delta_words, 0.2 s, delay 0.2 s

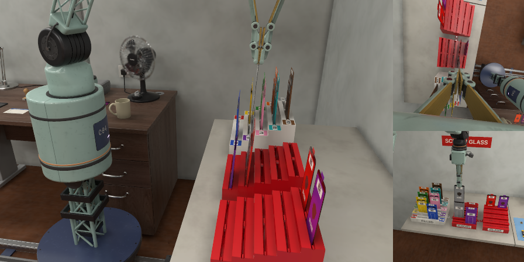R 166 163 866, -5 100 1, -99 -5 16, 0. Base. Camera 535, 0 40 91, 100 0 0

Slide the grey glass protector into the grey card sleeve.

R left 1 down 10 tipaway 0 B500500500
